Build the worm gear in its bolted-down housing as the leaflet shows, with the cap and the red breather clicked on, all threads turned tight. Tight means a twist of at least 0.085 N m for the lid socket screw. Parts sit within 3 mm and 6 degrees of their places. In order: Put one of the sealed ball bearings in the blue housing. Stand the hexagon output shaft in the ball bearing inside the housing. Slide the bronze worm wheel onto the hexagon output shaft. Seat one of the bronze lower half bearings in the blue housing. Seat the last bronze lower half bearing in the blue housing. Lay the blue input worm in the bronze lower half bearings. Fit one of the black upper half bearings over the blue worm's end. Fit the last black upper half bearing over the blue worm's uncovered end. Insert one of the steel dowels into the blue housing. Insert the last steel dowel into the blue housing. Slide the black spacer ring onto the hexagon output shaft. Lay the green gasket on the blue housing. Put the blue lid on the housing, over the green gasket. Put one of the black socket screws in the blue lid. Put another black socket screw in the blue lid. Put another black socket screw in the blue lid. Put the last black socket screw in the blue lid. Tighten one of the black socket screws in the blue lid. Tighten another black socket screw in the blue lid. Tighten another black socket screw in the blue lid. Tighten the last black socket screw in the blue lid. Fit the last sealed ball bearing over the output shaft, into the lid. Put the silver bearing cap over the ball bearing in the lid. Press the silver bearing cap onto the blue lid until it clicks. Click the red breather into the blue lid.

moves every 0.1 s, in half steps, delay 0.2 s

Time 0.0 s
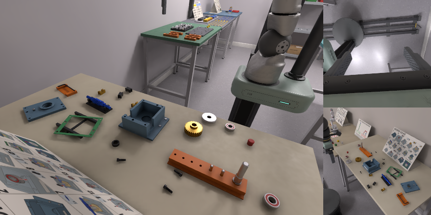C536 R515526458500600500412500547110e602452438

hold
B500497500
B500488500
B500476500
B500465500
B500455500
B500448500
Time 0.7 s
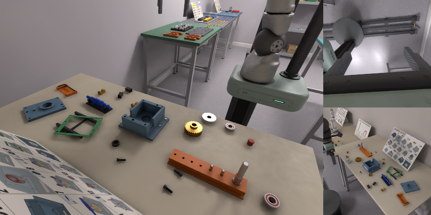C536 R509526462500600500412500547110e597452440

B500442500
B500438500
B500436500
B500438500
B500441500
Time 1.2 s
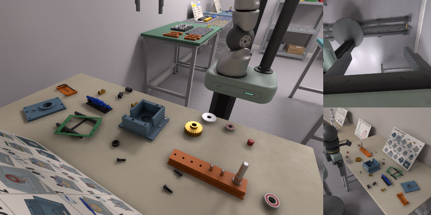C536 R478526478500600500412500547110e564452458

B500446500
B500453500
B500462500
B500472500
B500483500
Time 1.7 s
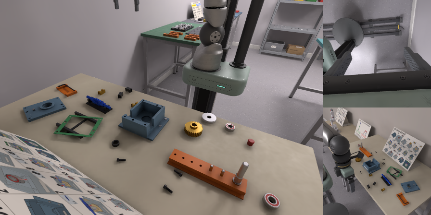C536 R452526492500600500412500547110e539452471

hold
hold
hold
hold
hold
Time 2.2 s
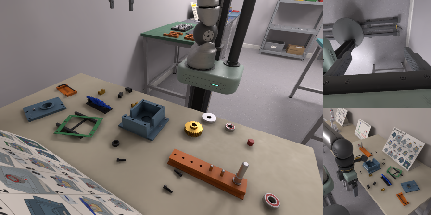C536 R449526494500600500412500547110e535452473

hold
R507504492
R519510479
R536518461
R550526445500500500496
R563532430
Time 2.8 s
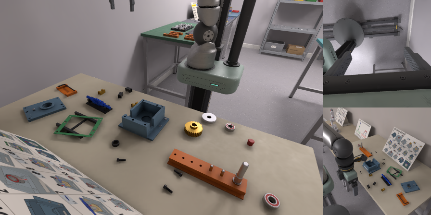C536 R451527492500600500412500547110e538451473

R572538420500500500495
R577540418
R578540416500500500496
R576540415
R575540417499500497496
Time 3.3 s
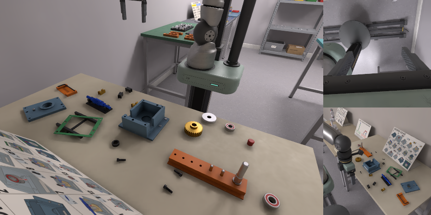C536 R469537472499600500412499547101e555450474

R575540417
R576540415498500499495
R576540415
R576540415498500499496e517502499
R576540415e508502494
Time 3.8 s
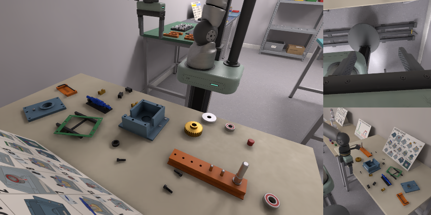C536 R492550446500600500412499547088e568452477

R576540415498500499496
R576540415
R574540415499500497495
R575540413
R575540413498500499496
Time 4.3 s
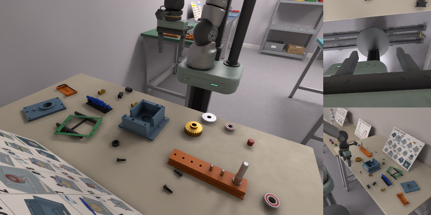C536 R511560425499600500412499547080e568452476

R577540413
R577540412498500499496
R575540411
R575540413499500497495
R577540412
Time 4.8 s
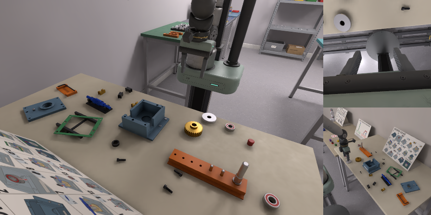C536 R533571402499600501412499548067e553451464

R577540412498500499496
R577542412
R574542415498500499496
R564544426
R548546444498500499497
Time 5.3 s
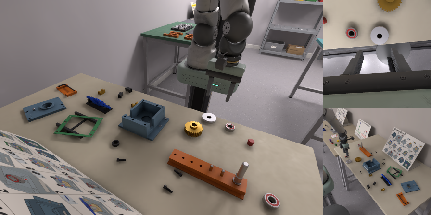C536 R554582378499600501412499548058e537458438

R526540466
R509532486
R501522496
R498514499
hold
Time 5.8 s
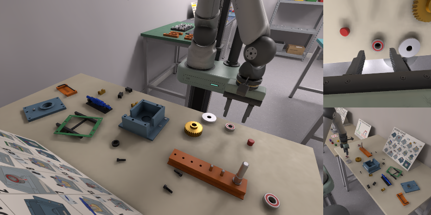C536 R565594366500600500412500548051e538468419

hold
hold
R500508500
R499518502
R497528501e492516480
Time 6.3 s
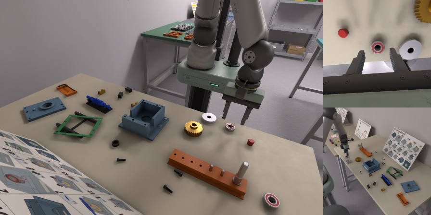C536 R565595366500600500412500548051e538468418

R497534501e493518477
R497530501
R500520500
R500510500
hold
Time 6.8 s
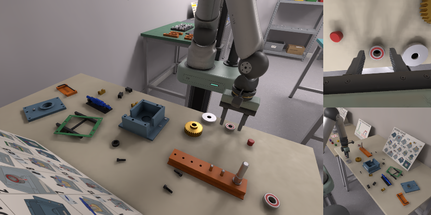C536 R565603366500600500412500548051e537472413

hold
R500500500500500500460
R500500500500500500460
R500500500500500500466
hold
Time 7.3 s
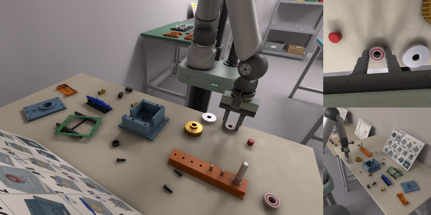C536 R565604366500600500412500548034e538472413

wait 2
R498488499
R496474501
R478458503
R454450506
R422458506
R398472509
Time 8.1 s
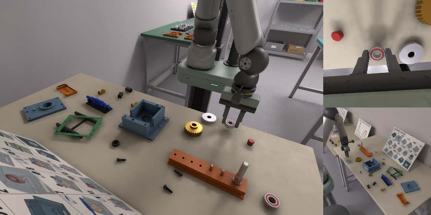C536 R563599366500600500412500548034e536469417

R387480510
R387478510
R387478510
R386480509e455500536
R386480509e453504533
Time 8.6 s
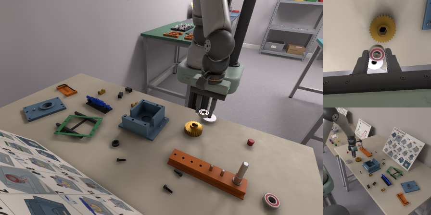C536 R535590369500600500412500548034e525465429

R385478511
R387478510
R392482509
R406494509
R428506508
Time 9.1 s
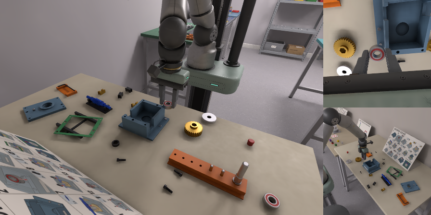C536 R504584372500600500412500548034e513465439

R459518503
R487524500
R498518499
R500512500
hold
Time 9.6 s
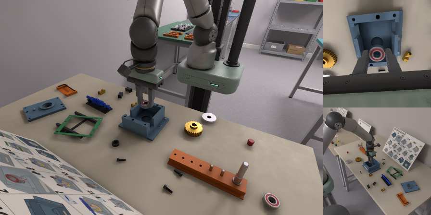C536 R487586373500600500412500548034e506469439

hold
hold
hold
R500510500
R500520500
